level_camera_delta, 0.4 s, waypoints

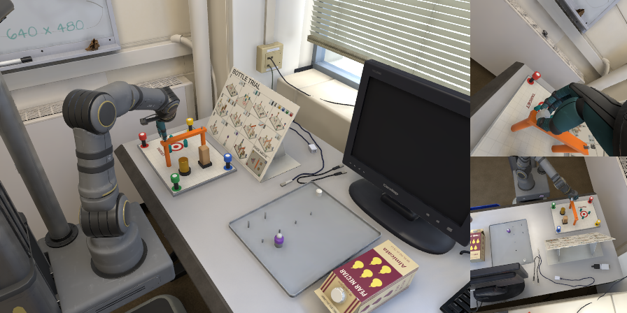R -259 656 1013, 0 100 0, -35 0 94, 13, tips 12 26 104, 20 51 105, 5 51 105. Base. Camera 1541, -1 60 80, 100 1 0

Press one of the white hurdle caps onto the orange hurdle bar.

R500505501500500500488t504527489i498486495m499486493 B500500500
